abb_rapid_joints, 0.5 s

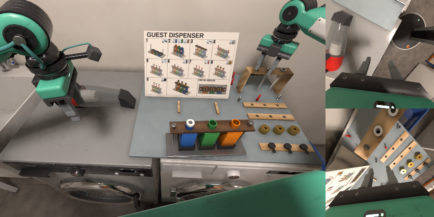R joints 99 72 -91 90 93 -97 -108, 568 -528 197, -1 1 -100, -81 -59 1, 38. L joints 103 45 -84 124 -74 97 -8, 443 158 252, 0 0 -100, -100 -3 0, 54. Torso joints 631. Base. Camera 131 -17 568, 64 -13 -76, -20 -98 0
T_ROB_R: MoveAbsJ [98.8,72.0,-91.3,90.2,93.2,-97.5,-107.5], vmax, fine, tool0;
T_ROB_R: g_MoveTo 37.8;
T_ROB_L: MoveAbsJ [102.9,44.6,-84.0,123.9,-74.1,97.3,-7.8], vmax, fine, tool0;
T_ROB_L: g_MoveTo 54.0;
Set_torso [630.5];
Set_base [0.0,0.0,0.0];

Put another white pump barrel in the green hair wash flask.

T_ROB_R: MoveAbsJ [96.4,67.5,-90.2,69.8,90.2,-96.5,-123.7], vmax, fine, tool0;
T_ROB_L: MoveAbsJ [102.9,44.7,-84.0,124.0,-74.1,97.3,-7.8], vmax, fine, tool0;
